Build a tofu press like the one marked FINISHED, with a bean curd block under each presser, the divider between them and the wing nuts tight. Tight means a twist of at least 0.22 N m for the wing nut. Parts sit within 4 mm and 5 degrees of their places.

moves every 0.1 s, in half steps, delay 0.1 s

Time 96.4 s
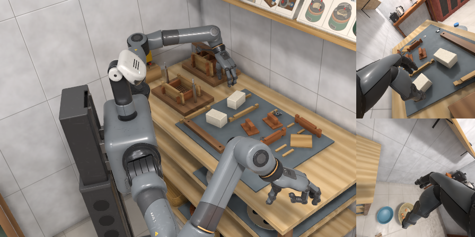C537 R551721437500600500600500497096t517487622i529606623m506607625r487540567e469736407 L529755654498600499439500579065t516494624i527412625m506413625r487460567e433698654

L541538495503474497500e517506500
L520528498503486497500
L506520500501494498500
L502510501
hold
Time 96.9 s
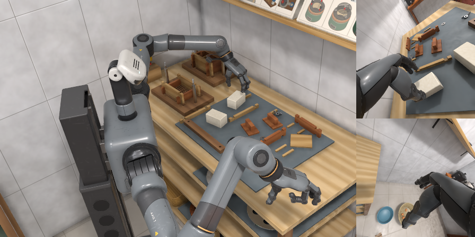C537 R551721437500600500600500497096t517487622i529606623m506607625r487540567e469736407 L539763653499600500423500564065t516494624i527412625m506413625r487460567e438699654

hold
hold
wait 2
L498508499
L496518498
L496530498500502500500
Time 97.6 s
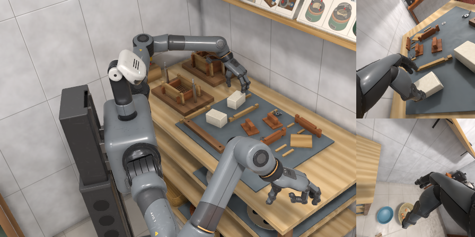C537 R551721437500600500600500497096t517487622i529606623m506607625r487540567e469736407 L539765653500600500423500564065t516494624i527412625m506413625r487460567e438699654

L496538498499502497500
L498540499
L497538501
L498526499
L500516500
